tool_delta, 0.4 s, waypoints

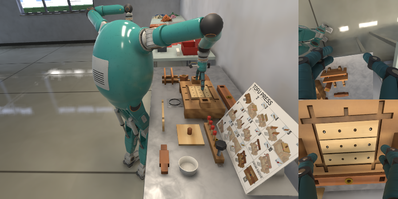R 305 529 1084, 0 100 1, 5 -1 100, 126, tips 0 -73 146, 12 72 146, -12 72 146. L -174 351 1642, 0 100 0, 26 0 97, 60, tips 0 39 146, 12 -38 147, -12 -38 147. Base. Camera 1418, -2 51 86, 100 5 0

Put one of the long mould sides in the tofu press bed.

R500500500500500500476t500509500i500481501m500481501 L500500500500500500501t500500500i500501501m500501500
